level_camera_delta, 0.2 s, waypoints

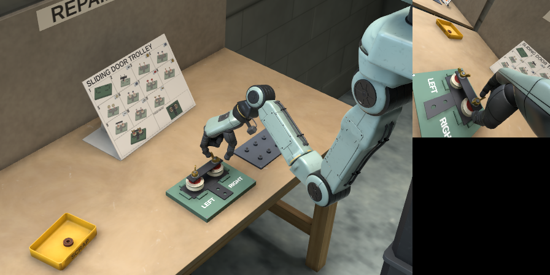R 53 1287 1553, 0 100 0, -98 0 18, 25, tips 19 26 149, 19 87 150, 8 53 89, -14 48 79. Base. Camera 1390, 1 62 79, 100 -1 0

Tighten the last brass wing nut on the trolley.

R493501497500500500500t500500500i499500500r500500500 B499500500
